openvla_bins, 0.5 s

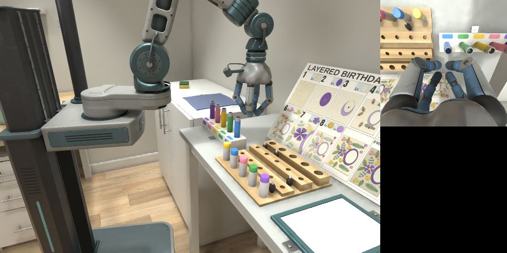R 204 -54 832, 2 92 38, 42 -36 84, 20, tips 0 -20 157, 19 0 157, 0 19 157, -19 0 157. Base. Camera 406, -3 -92 -38

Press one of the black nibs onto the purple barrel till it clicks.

155 170 106 128 128 128 33 128 128 128 128 128 128 128 128 128 128 128 128 128 128 128
